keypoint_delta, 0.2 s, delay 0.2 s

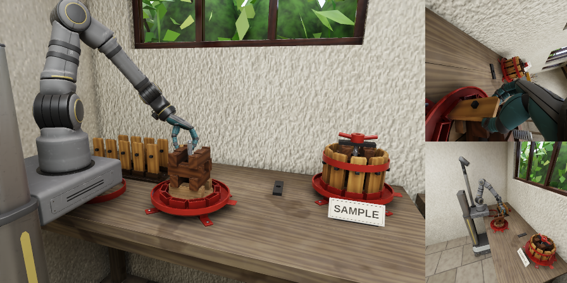R -95 272 947, 7 94 -34, 99 -1 16, 36, tips 13 15 104, 20 66 105, 6 62 105. Base. Camera 444, 0 26 97, 100 0 0

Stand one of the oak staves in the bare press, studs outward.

R500510501515499502485500497t502513498i499490498m500499499 B500500500
